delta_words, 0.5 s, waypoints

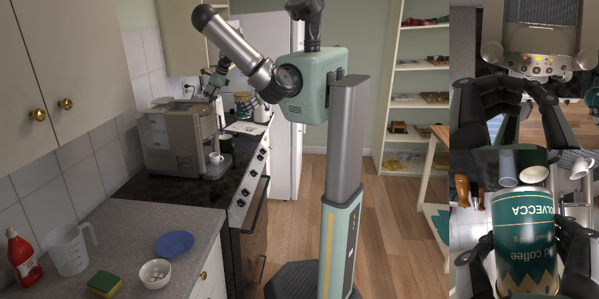R 68 513 1758, -91 40 -4, 4 1 -100, 92, tips 0 -55 145, 23 54 147, 0 55 146, -23 53 147. L -101 385 1483, -42 90 13, 33 1 94, 0, tips 0 0 145, 23 -11 108, 0 -11 109, -23 -11 108. Base. Camera 790, -3 41 91, 100 9 0

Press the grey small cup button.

R left 29 down 39 away 49 cw 4 close 15t500538495i500477499m500477500r500476499 L left 1 down 23 near 26 tipaway 6 ccw 18 tipright 7t500500500i500500500m500499500r500500501 B500500500
